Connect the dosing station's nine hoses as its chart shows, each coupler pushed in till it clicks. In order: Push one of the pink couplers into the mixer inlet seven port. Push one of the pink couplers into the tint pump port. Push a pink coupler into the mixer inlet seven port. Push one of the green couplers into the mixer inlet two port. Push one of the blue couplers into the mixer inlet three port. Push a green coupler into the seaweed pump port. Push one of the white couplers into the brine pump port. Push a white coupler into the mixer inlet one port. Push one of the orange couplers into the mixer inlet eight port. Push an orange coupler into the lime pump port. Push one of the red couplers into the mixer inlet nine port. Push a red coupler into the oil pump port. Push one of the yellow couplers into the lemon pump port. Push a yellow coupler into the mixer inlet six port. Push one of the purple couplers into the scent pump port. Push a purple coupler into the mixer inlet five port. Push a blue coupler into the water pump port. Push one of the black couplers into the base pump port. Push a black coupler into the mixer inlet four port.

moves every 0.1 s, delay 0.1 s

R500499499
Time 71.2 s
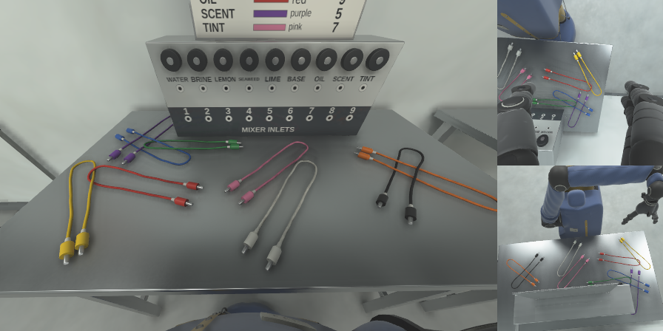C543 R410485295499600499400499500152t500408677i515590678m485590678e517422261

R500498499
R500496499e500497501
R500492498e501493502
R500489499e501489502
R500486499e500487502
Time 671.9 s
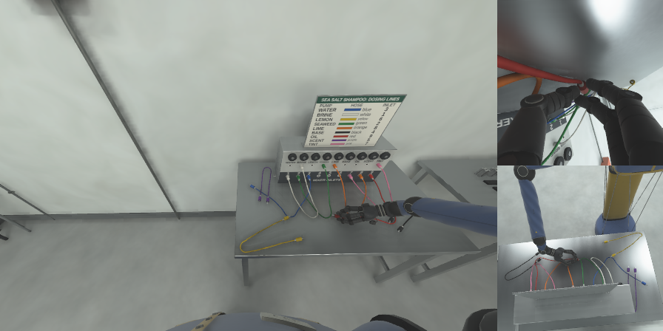C543 R634717375419555520458469415000t500489675i515519679m485500673e686582277

Rt500521489i500476490m500493497
R498499498
R498495498i500475490
R498489498t500522489
R499481499t500517492i500479492m500497498
R500476499t500511495i500483494m500501500
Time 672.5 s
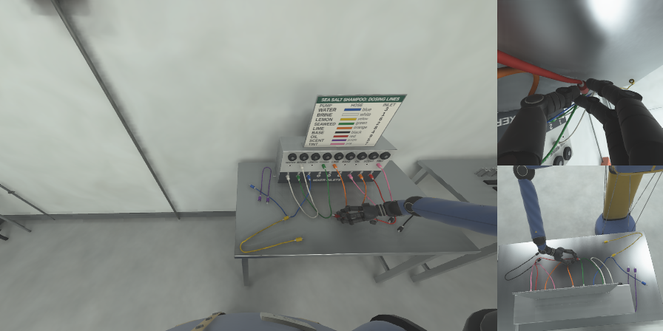C543 R634716375419555520458469415000t500489675i515519679m485499673e687581276

R499477499t500508497i500486496m500503502
R499482499i500486495
R499489500500499500500
R499495500
hold
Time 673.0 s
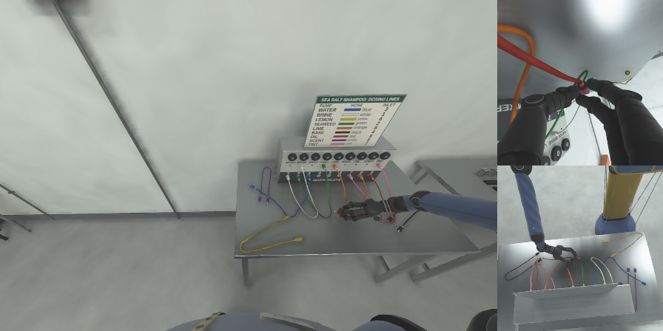C543 R634706375419555520458469415001t500488675i515520679m485502675e689576273

hold
R506495496500504500500
R514491494500508499500
R520485495500513498500t500510495i500485495m500499499
R522478498500517498500t500509496i500486495m500500499
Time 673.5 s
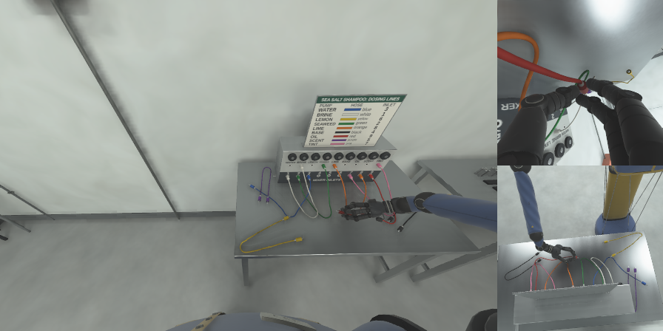C543 R637705374421556524453469417001t500488675i515519679m485503675e691575268

R522474503500518498500t500510495i500485494
R520472507500519498500t500513494i500483494m500498499
R517472509500519498500t500509496i500486495m500501500
R517471511500519498500t500511495i500484494m500499500
R517472512499519498500t500514494i500482494m500497499
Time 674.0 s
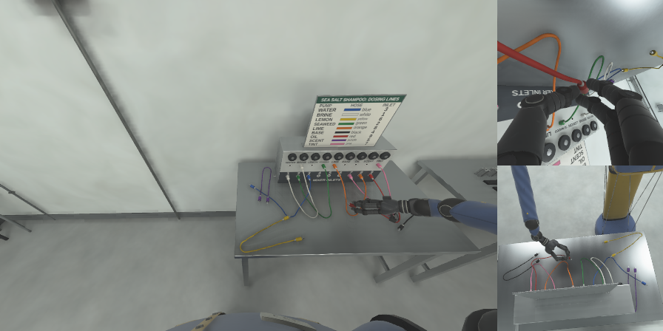C543 R649692378435559548428471438000t500488675i515520679m485502674e695565250

R516473514499519498500t500513494m500497499
R516476516499518498500t500510496i500485495m500499500
R517477519499518498500t500511495i500483494
R517480521499519498500t500509495i500484494
R516483523499519498500t500512494i500482493m500498499
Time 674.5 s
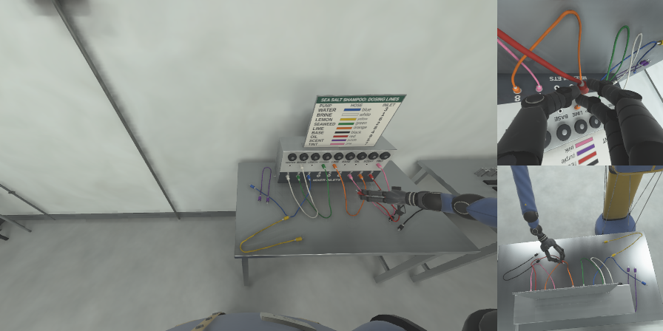C543 R660678388459563566409472470000t500488675i515520679m485502674e696558241

R516485526498519498500t500515493i500480493m500496498
R516488529498519498500t500517491i500479492m500494497
R515490534498518498500t500520489i500477490m500493496
R514494537498517498500t500522488i500474489m500492495
R511498537498514498500t500521489m500492496e496511532
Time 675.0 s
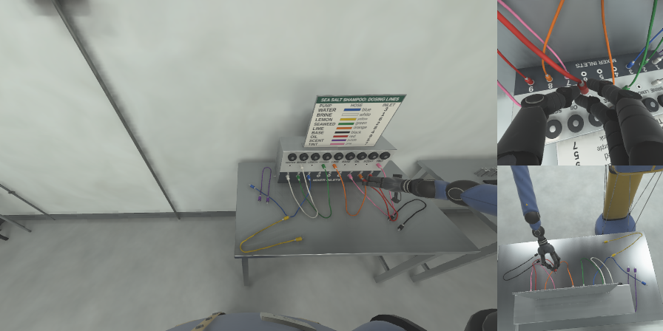C543 R671673405485566574404474504000t500489674i515520679m485500673e695562249

R507502535499511499500e494511536
R504503534500509499500
R502506529499506499500
R500504521499504499500
R500501513500503499500
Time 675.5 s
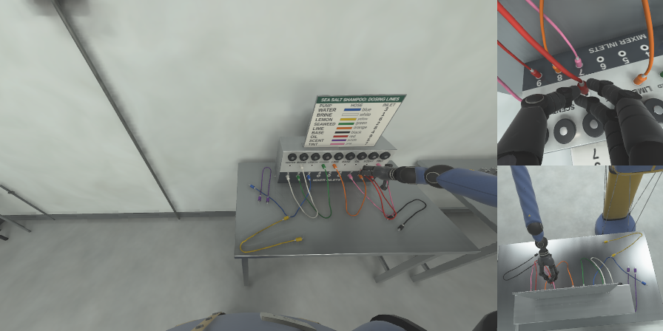C543 R675675421497567574405475519000t500489674i515520679m485500673e693566261

R499500505t500519490i500475490m500494497
Rt500514493i500479492m500498499
R499498499t500508496i500484494m500502501
Rt500508497i500485495m500503501
Rm500502501
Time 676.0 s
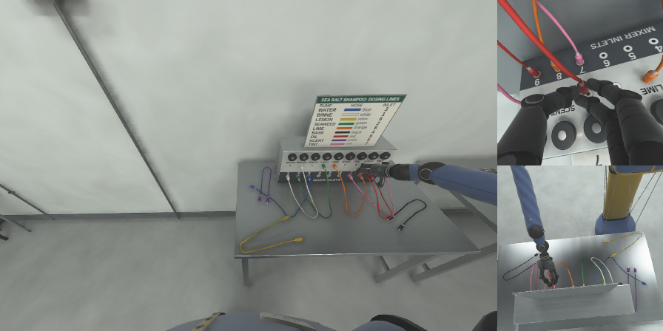C543 R675676425499568574406475522000t500489675i515520679m485501674e692567265

R498498501499500499500
R497498503
R497498504499500500500
R497498504
R497497504499499500500
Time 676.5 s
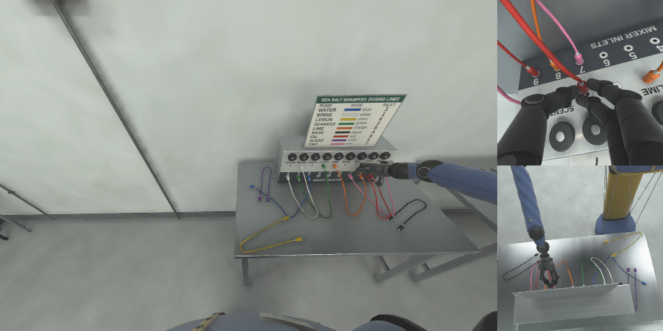C543 R675676427500568573405476522000t500488675i515520679m485502674e692568267

R497497504498499500500
R498498504
R498498504
R498498503
R498497503
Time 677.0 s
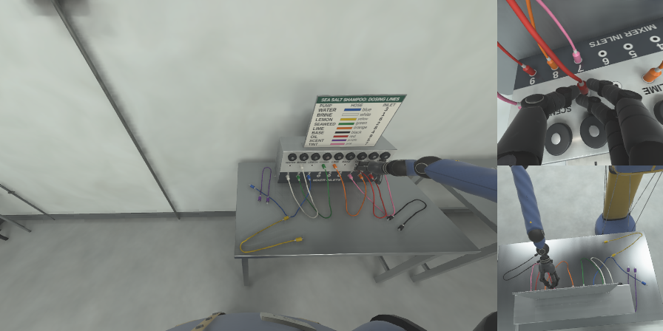C543 R674676430499570572405476522000t500488675i515520679m485502674e691568270

R499497504
R499498504
R498498503
R498498503
R499498503
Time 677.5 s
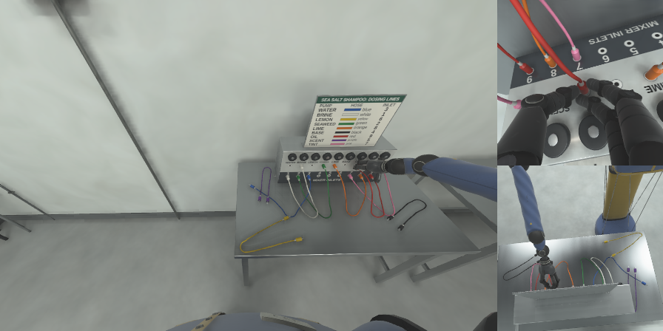C543 R674676432499570572405476522000t500488675i515520679m485502674e690569272

R499497504t500511495i500484494m500499499
R499497504t500513494i500482494m500497499
R498497505t500516493i500480493m500495498
R498498504t500518491i500478491m500494497
R499498503t500520489i500476490m500493496
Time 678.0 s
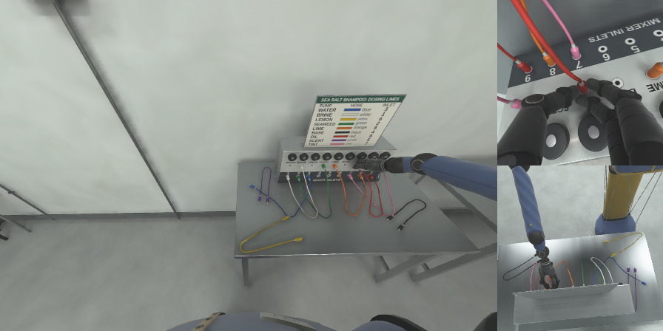C543 R674676434499570571405476522000t500489675i515519679m485501674e690569274

Rt500522488i500474489m500491495
R499497502
Rm500492496
hold
Rt500516492i500480492m500494497
R499498501t500506498i500493498m500498499
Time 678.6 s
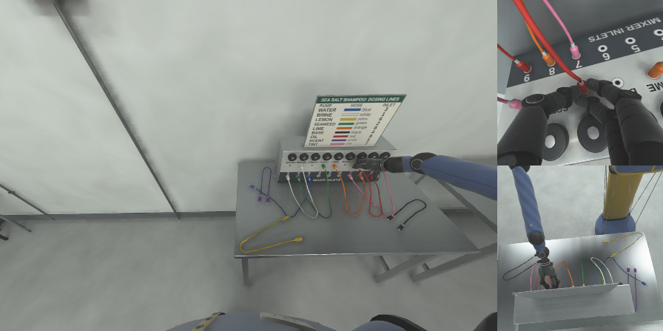C543 R674676434499570571405476522000t500490675i515519679m485500673e689570274

R499498499t500499500i500501500m500501500
R499498498t500498500i500502500m500502500
R498498498t500497500i500503500m500503500
R498499496502501500500t500496500i500504500m500504500
R497499495505502500500t500491501i500504499m500514503
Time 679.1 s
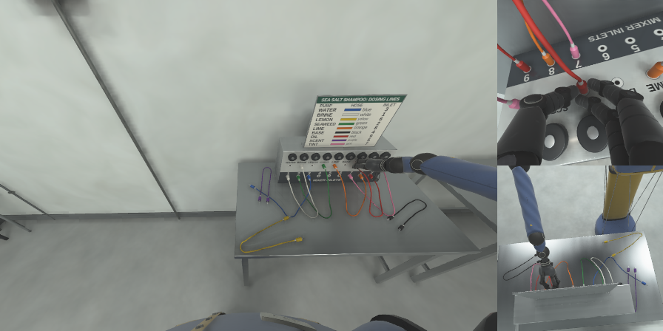C543 R674676434499570572405476522003t500486675i515522679m485502673e690570273

R497500494506502500500t500490501i500500499m500515504
R497499494506502500500i500498499m500514504
R496499495506502500500t500498500m500509502
R496499495506502500500m500505501
R498499497504502500500
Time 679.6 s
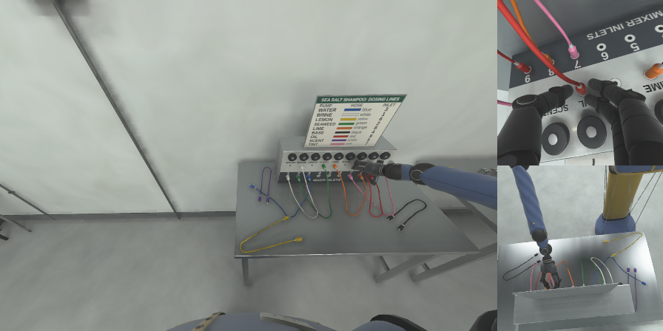C543 R673676432502562578406474523022t500476676i515523678m485520677e691570269

Rt500501501
Ri500499500
Rt500503501i500495500m500497501
Rt500505500i500494500m500496501
Rt500506499i500494499m500495500
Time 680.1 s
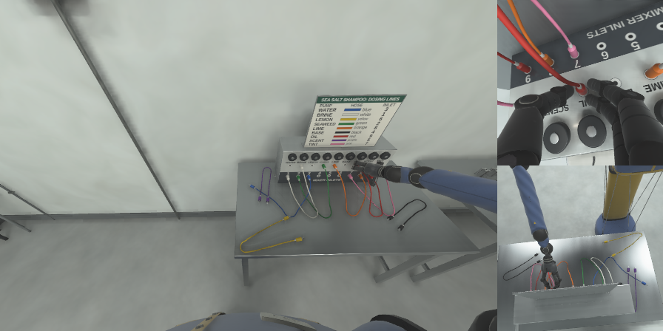C543 R673677431503560580407473524016t500480677i515519679m485519678e691571268

Rt500506500i500494500m500494500
Rt500505500i500494500m500494500
Rt500499500i500495500m500495500
Rt500499500i500494500m500494500
Rt500502499i500499499m500499499
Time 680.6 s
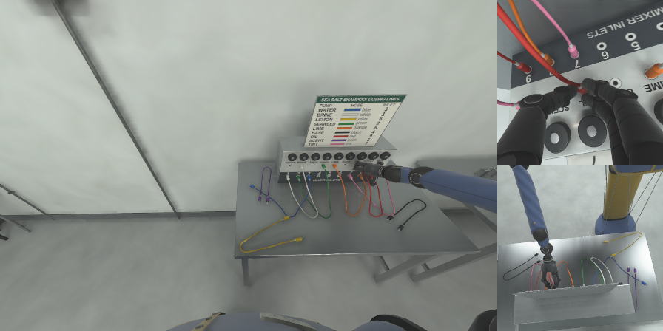C543 R673677431503560580407473524006t500483677i515512678m485512679e691571268

Rt500508497i500497498m500497498
R499498499t500509497
Rt500507498m500497499
R498498501m500496499
R498498503
R498498505
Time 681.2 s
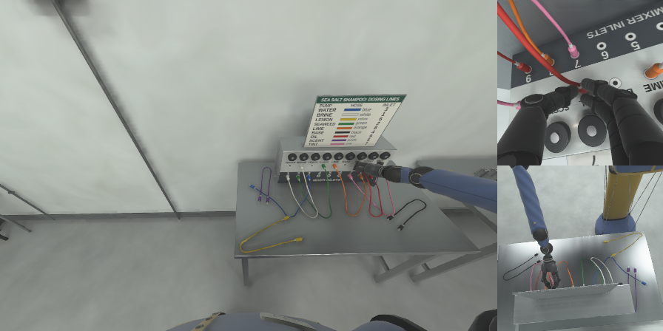C543 R673677431503560580407473524002t500486676i515511677m485511678e691571269

R498498507
R498498508
R498498509
R498499510
R498499511
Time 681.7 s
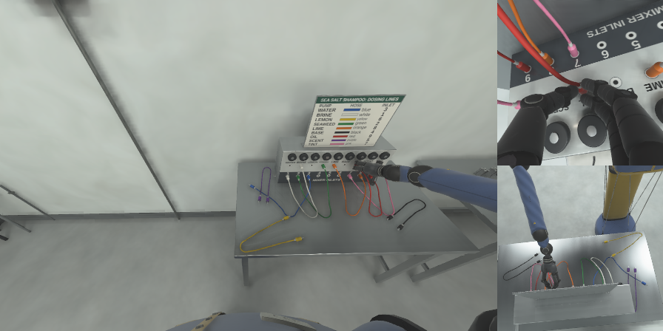C543 R673677433503561579407474524002t500486676i515511677m485511678e691571271

hold
hold
R498499505t500504499m500498499
R498499503t500501500i500499500m500499500
R498499501t500499500i500501500m500501500
